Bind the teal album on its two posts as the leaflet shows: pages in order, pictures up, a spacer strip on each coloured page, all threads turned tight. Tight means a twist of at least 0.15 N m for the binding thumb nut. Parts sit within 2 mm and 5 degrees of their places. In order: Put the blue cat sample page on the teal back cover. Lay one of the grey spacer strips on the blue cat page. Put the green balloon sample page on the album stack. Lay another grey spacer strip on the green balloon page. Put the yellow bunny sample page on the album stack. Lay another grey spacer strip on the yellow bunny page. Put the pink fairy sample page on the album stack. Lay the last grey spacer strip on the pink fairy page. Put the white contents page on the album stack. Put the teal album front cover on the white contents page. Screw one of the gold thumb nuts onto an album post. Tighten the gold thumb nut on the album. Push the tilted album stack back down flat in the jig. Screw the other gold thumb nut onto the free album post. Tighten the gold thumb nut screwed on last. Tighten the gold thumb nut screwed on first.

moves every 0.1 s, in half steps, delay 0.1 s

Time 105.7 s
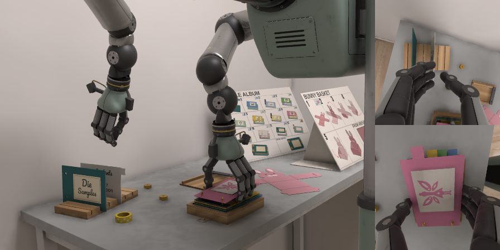C508 R521580513503600507574503433096t500439645i523553646m500553646r477553646e533474570 L445544532477593530553486583009t500515645i523487646m500487646r477488646e445438449

hold
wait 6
R501500499t500506501i500497500m500497500r500497500
R501502499t500501500i500499500m500499500r500499500
Rt500499500i500501500m500501500r500501500
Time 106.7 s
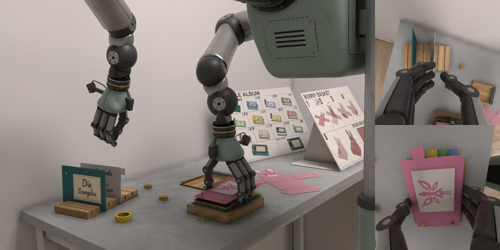C508 R520580513502600507574503433097t500438645i523553646m500553646r477553646e533474570 L445544532477593530553486583009t500515645i523487646m500487646r477488646e445438449

hold
Rt500499500i500501500m500501500r500501500
R503496500i500502500m500502500r500502500
R503486500t500496500i500505500m500505500r500505500
R501472501t500494500i500509500m500509500r500509500
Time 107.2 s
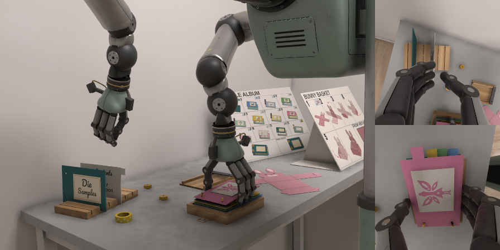C508 R521580513503600507574503433101t500436645i523555646m500555646r477555646e533473570 L445544532477593530553486583009t500515645i523487646m500487646r477488646e445438449

R501452510t500493500i500511500m500511500r500511500e501452510
R502438523499500501500t500494500i500510500m500510500r500512500e513434526
R504458560496500504500i500508500m500508500r500508500e550452560
R507490595491502505500t500499500e592478592
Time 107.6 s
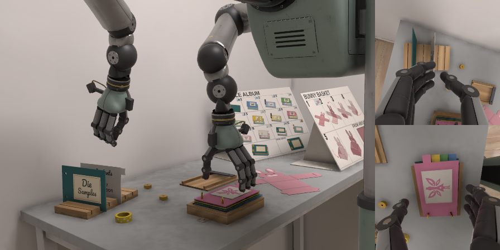C508 R520571515502600506574503433119t500429645i523566646m500566646r477566646e534465572 L445544532477593530553486583009t500515645i523487646m500487646r477488646e445438449

R507506613488502505500e614490596
R504510616490500507500e617494582
R506512615490500507500e619496569
R505510611488500508500e616494556
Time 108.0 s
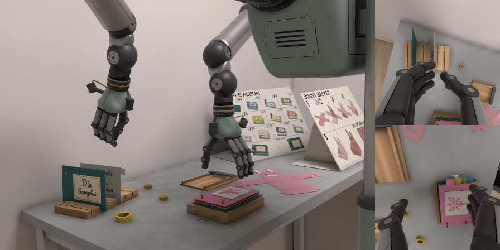C508 R521571542497600498573501432124t500428645i523570646m500570646r477570646e564461595 L445545533477593530553486583009t500515645i523487646m500487646r477488646e445439449

R503510612488502508500
R503512612490502507500
R503512615491500508500 L501498499
R503512612491500508500
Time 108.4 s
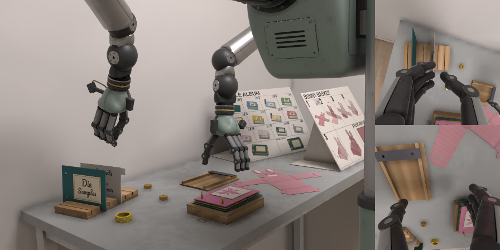C508 R522573563492599490573499431124t500428645i523570646m500570646r477570646e581461601 L445544532477593530553486583009t500515645i523487646m500487646r477488646e445439449

R504510601490500507500
R504506584491500505500
R502504555496502504500e508498503
R502502531
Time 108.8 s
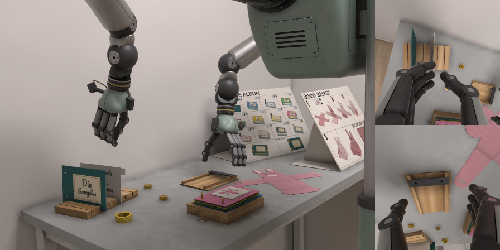C508 R522575586487598483573498432124t500428645i523570646m500570646r477570646e593462603 L445544533477593530553486583009t500515645i523487646m500487646r477488646e445439449

R500498514
R503498503500500500500
hold
hold
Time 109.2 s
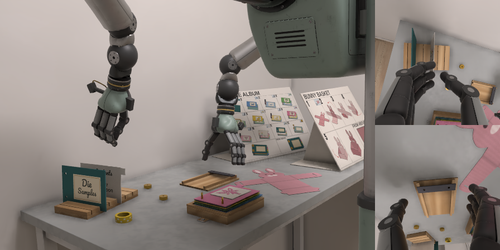C508 R523576591486597482573498431124t500428645i523570646m500570646r477570646e593461603 L445544533477593530553486583009t500515645i523487646m500487646r477488646e445439449

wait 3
R500498497
hold
R499498496
hold
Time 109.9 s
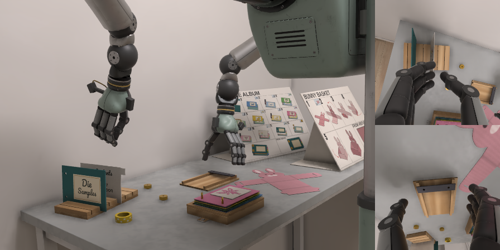C508 R522576590486597482573498431124t500428645i523570646m500570646r477570646e593461603 L445544533477593530553486583009t500515645i523487646m500487646r477488646e445439449

hold
R500498497
hold
R500500497
R501504499
R501512499
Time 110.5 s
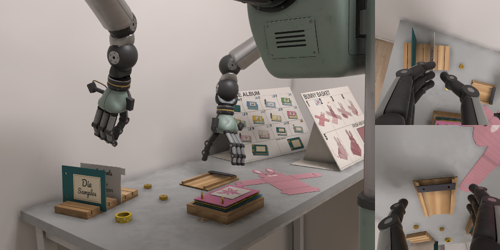C508 R522576590486597482573498431124t500428645i523570646m500570646r477570646e593461603 L445544533477593530553486583009t500515645i523487646m500487646r477488646e445439449

R500522500
R500532500
R501534499
R501530499
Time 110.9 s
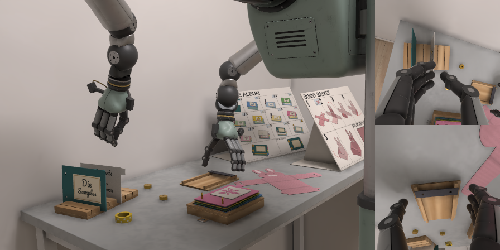C508 R522582590486597482573498431124t500428645i523570646m500570646r477570646e591464603 L445544533477593530553486583009t500515645i523487646m500487646r477488646e445439449

R500520497
R501512499
R501504499
hold
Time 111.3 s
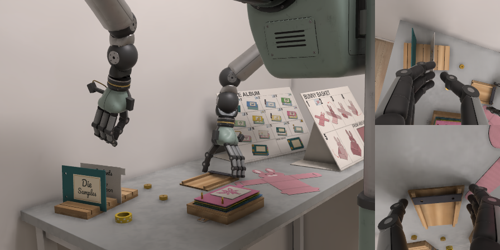C508 R522587591486597482573498431124t500428645i523570646m500570646r477570646e590467602 L445544533477593530553486583009t500515645i523487646m500487646r477488646e445439449

hold
Rt500505501i500507498m500493501
Rt500510502i500513494m500487503
Rm500487503
Rt500509502i500510495m500488502
Rt500508501m500492501
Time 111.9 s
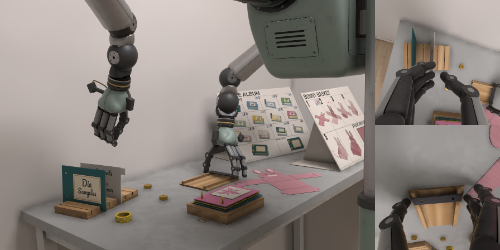C508 R522586591486597482573498431105t500436646i523581642m500559649r477570646e590467602 L445544533477593530553486583009t500515645i523487646m500487646r477488646e445439449

Rm500494500
Rt500506500i500503499m500493500
Rt500506500i500503499
Rt500507500i500503499
